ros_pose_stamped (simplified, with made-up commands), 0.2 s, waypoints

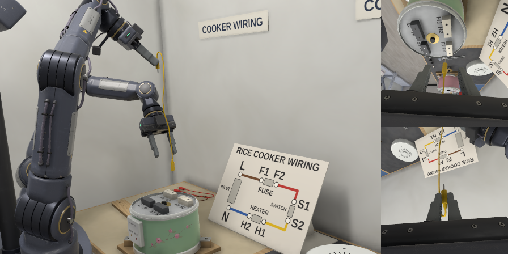R 421 -41 595, 70 -12 -71, 17 99 0, 10. L 454 17 303, 1 -57 -82, 100 0 0, 50. Base. Camera 17 -1198 606, 40 90 -17, 91 -41 -7
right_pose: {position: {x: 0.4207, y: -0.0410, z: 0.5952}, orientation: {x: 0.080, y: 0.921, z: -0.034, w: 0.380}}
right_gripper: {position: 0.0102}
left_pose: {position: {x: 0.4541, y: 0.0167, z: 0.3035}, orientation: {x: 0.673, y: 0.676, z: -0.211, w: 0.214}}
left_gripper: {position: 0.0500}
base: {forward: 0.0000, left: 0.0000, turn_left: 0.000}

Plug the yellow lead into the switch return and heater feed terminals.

right_pose: {position: {x: 0.4207, y: -0.0409, z: 0.5953}, orientation: {x: 0.079, y: 0.921, z: -0.034, w: 0.380}}
right_gripper: {position: 0.0000}
left_pose: {position: {x: 0.4542, y: 0.0167, z: 0.3034}, orientation: {x: 0.673, y: 0.676, z: -0.211, w: 0.214}}
base: {forward: -0.0001, left: 0.0000, turn_left: 0.000}
